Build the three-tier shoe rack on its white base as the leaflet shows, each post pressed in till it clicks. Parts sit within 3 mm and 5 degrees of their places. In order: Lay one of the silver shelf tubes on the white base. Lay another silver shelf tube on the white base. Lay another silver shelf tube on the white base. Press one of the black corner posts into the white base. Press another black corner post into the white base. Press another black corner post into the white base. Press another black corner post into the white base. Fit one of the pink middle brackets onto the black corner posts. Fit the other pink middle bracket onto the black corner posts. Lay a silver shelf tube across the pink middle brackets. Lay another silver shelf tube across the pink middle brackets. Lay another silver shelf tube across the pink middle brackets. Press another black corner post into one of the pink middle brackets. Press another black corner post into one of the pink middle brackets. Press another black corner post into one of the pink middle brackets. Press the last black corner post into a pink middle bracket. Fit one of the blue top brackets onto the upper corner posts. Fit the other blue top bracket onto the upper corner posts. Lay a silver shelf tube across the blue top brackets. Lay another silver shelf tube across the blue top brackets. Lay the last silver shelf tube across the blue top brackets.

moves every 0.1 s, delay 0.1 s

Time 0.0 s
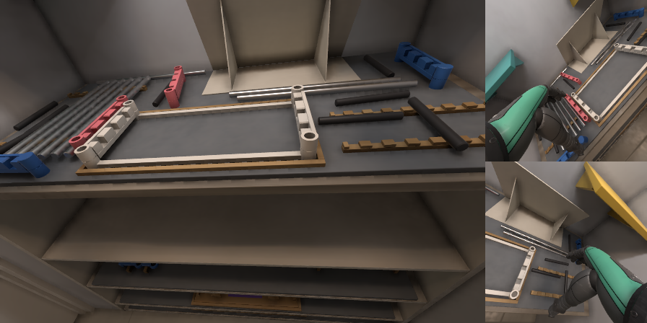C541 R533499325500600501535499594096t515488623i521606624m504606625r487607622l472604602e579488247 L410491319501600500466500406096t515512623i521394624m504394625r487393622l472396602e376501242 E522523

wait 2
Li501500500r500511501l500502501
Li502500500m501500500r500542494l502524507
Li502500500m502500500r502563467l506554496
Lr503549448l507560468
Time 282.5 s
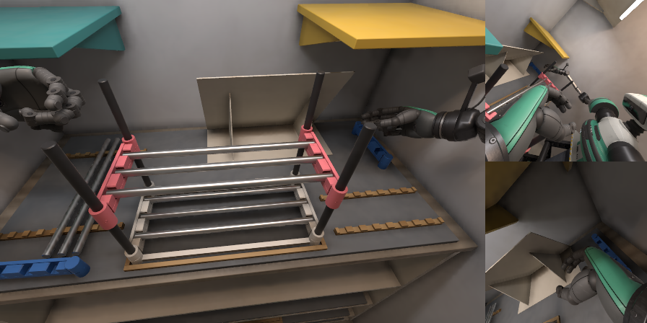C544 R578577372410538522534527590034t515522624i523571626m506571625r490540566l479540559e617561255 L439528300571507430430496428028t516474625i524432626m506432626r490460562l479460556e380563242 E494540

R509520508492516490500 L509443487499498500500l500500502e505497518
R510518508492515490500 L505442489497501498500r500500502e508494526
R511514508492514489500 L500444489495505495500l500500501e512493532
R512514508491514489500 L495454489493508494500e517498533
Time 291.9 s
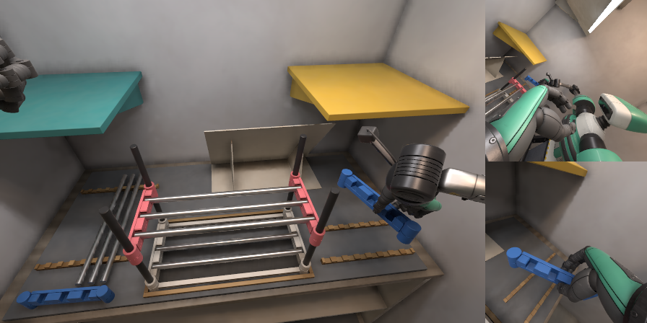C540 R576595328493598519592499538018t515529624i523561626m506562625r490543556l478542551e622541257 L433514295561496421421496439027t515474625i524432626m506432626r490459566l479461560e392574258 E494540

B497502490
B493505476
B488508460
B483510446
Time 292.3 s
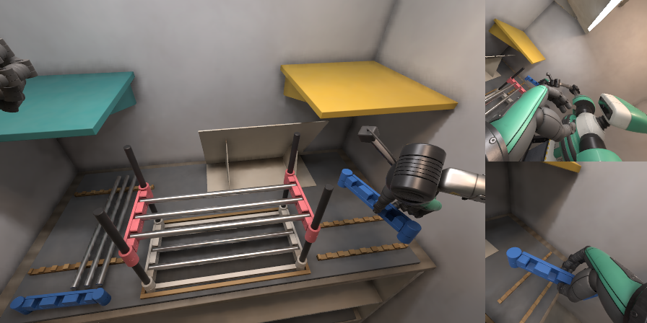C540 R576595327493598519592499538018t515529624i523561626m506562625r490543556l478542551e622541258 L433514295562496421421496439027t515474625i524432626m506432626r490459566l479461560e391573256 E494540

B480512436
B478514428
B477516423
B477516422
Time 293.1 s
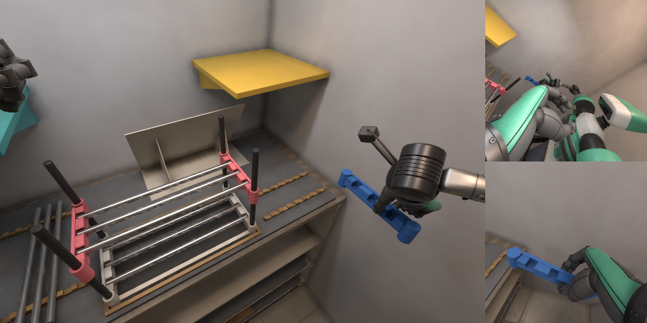C540 R576595328493598520592499538018t515529624i523561626m506562625r490543556l478542551e622541261 L433514295561496421421496439027t515474625i524432626m506432626r490459566l479461560e392574257 E494540

B490506469
B495502484
hold
hold
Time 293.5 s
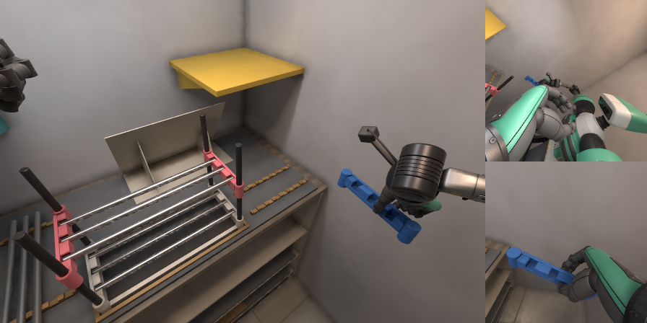C540 R576595328493598520592499538018t515529624i523561626m506562625r490543556l478542551e623541258 L433514295561496421421497439027t515474625i524432626m506432626r490459566l479461560e392574259 E494540

hold
hold
hold
R492489506500499501500
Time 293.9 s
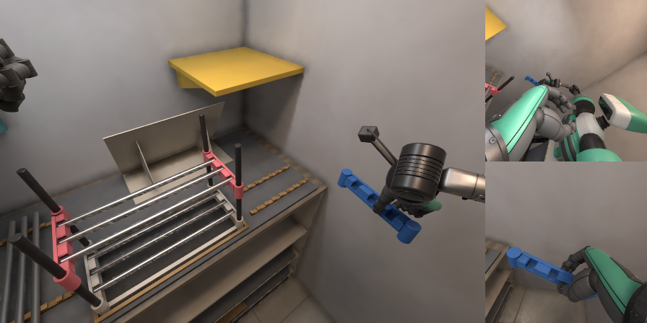C540 R576595327493598519592499538018t515529624i523561626m506562625r490543556l478542551e622541256 L433514295561496421421496439027t515474625i524432626m506432626r490459566l479461560e392574257 E494540

R484479516499497503500
R477472525498496508500
R472470528496496513500
R468469528495496517500
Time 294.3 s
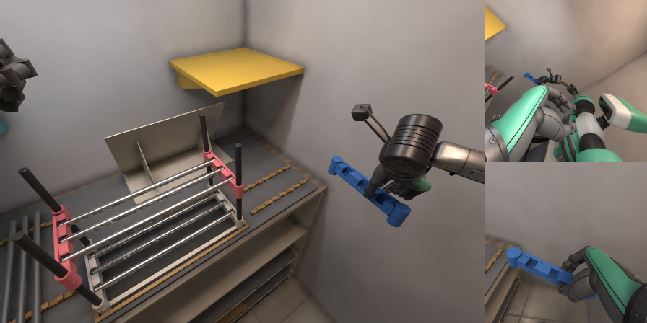C540 R569587334485597517591506542018t515529624i523561626m506562625r490543556l478542551e620546262 L433514295562496421421496439027t515474625i524432626m506432626r490459566l479461560e392574258 E494540

R465470525494496517500
R461474522495494516500e478510534
R456477520495493515500e479499534
R453480518496492513500e478493533
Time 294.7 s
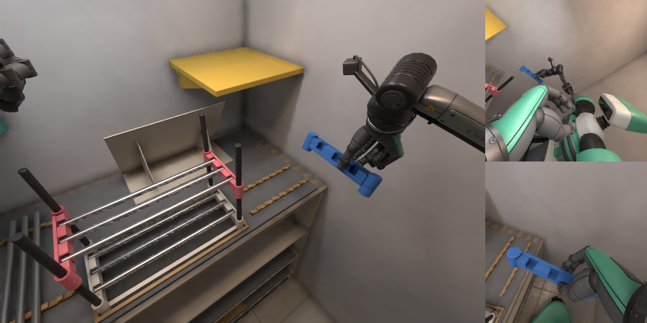C540 R555577343465594508585527545018t515529624i523561626m506562625r490543556l478542551e612552275 L433514295561496421421496439027t515474625i524432626m506432626r490459566l479461560e392574258 E494540

R451481517496491511500e477490532
R450483515496490510500e475492530
R449485514497490509500e475489528
R449486513498490508500e470492528
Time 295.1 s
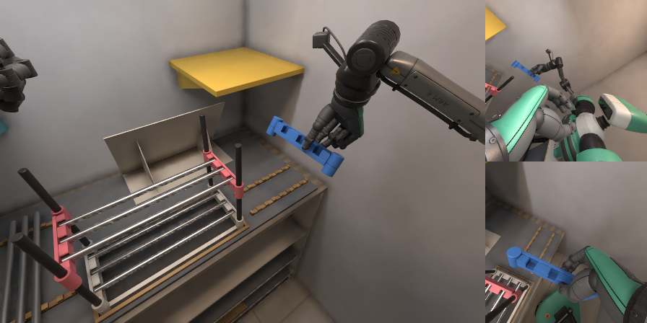C540 R532569349449586495571545553018t515529624i523562626m506562625r490543556l478542551e602549288 L433514295561496421421496439027t515474625i524432626m506432626r490459566l479461560e392574258 E494540

R448486513499491506500e467493527
R448485513499492503500e463489527
R448485513501494500500e462482525
R449484513504497495500e456479524
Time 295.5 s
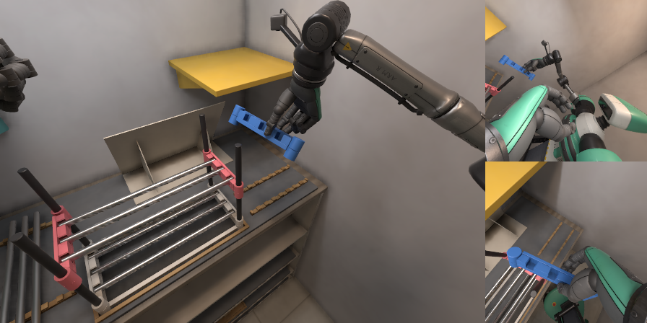C540 R511563354445582486561551560018t515529624i523562626m506562625r490543556l478542551e588544300 L433514295561496421421496439027t515474625i524432626m506432626r490459566l479461560e392573258 E494540

R452485512508500490500e455468521
R461487510510503486500e459465515
R472490508510505485500e464465509 Le500500500
R479490506510506485500e467469505
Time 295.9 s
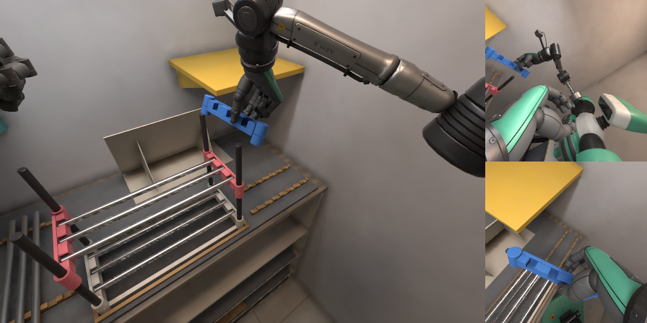C540 R495558359456589493566538564018t515529624i523562626m506562625r490543556l478542551e571533307 L433514295561496421421496439027t515474625i524432626m506432626r490459566l479461560e392573258 E494540

R483493505510506484500e467471502
R483494506510506484500e464474500
R484497506510505485500e464475498
R487505504507504488500e471482497
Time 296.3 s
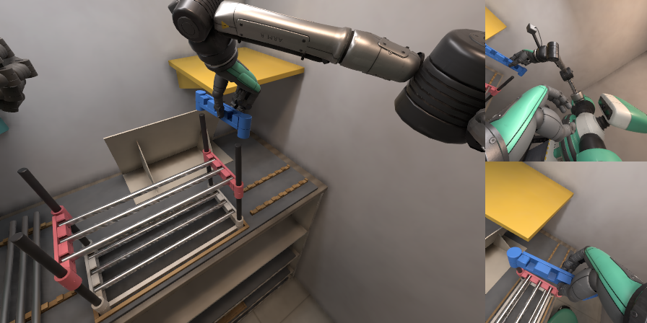C540 R487555362479597511578511561018t515529624i523562626m506562625r490543556l478542551e556521309 L433514295561496421421496439027t515474625i524432626m506432626r490459566l479461560e392574258 E494540

R492511502505503493500e480489498
R497509501e491495499
R500504500501500499500
hold
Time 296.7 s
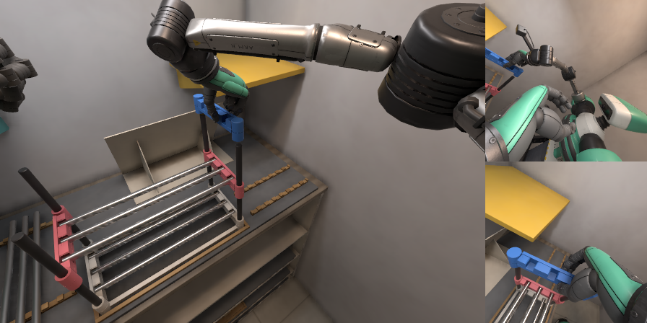C540 R485559364488598517581500559018t515529624i523561626m506562625r490543556l478542551e548515307 L433514295561496421421496439027t515474625i524432626m506432626r490459566l479461560e392573258 E494540

hold
hold
hold
R500499500
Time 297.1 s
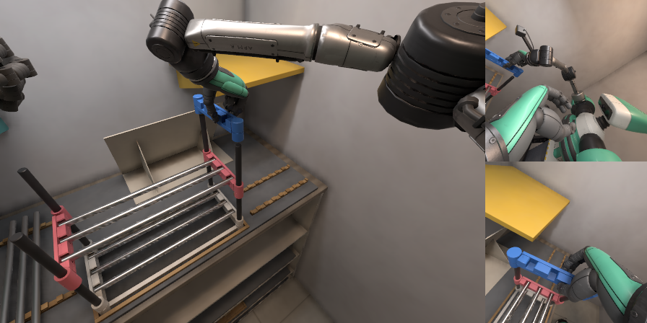C540 R484559363488598517580499559018t515529624i523561626m506562625r490543556l478542551e547515307 L433514295561496421421496439027t515474625i524432626m506432626r490459566l479461560e392573258 E494540

hold
R500499499
hold
hold
hold
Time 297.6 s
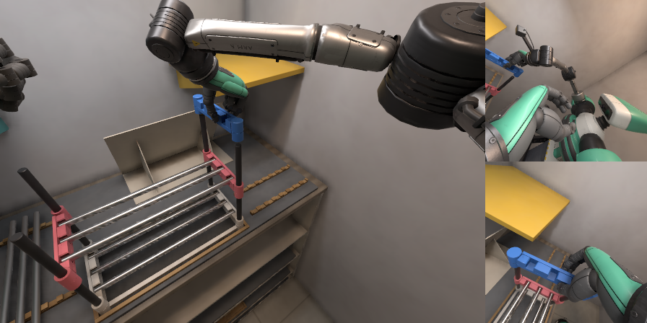C540 R484559363488598517580499559018t515529624i523561626m506562625r490543556l478542551e547515307 L433514295562496421421496439027t515474625i524432626m506432626r490459566l479461560e392573258 E494540

R502504501503501501500
R503508502505502502500
R503507502505502502500
hold
